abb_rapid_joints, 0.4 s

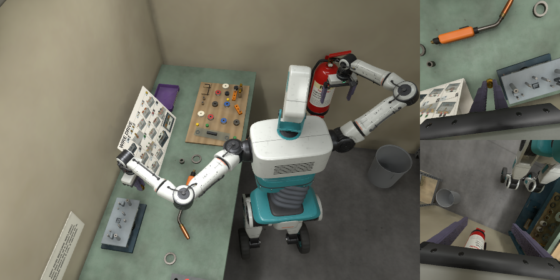R joints -16 128 24 112 -55 80 -148, 382 -336 219, 0 0 -100, 0 100 0, 128. L joints 86 136 -77 87 93 -101 18, 27 702 150, 0 -1 -100, -91 42 -1, 16. Torso joints 309. Base. Camera -770 321 1600, 58 1 -82, -8 -99 -7
T_ROB_R: MoveAbsJ [-16.1,127.6,24.1,112.1,-55.0,80.4,-147.6], vmax, fine, tool0;
T_ROB_R: g_MoveTo 128.0;
T_ROB_L: MoveAbsJ [85.7,135.6,-76.7,87.2,93.1,-100.7,17.7], vmax, fine, tool0;
T_ROB_L: g_MoveTo 16.4;
Set_torso [308.6];
Set_base [0.0,0.0,0.0];

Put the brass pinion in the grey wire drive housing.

T_ROB_R: MoveAbsJ [-15.8,127.8,24.4,111.7,-54.6,81.0,-147.7], vmax, fine, tool0;
T_ROB_L: MoveAbsJ [81.9,132.7,-74.4,59.9,90.1,-101.3,0.3], vmax, fine, tool0;
T_ROB_L: g_MoveTo 0.0;
Set_torso [304.3];
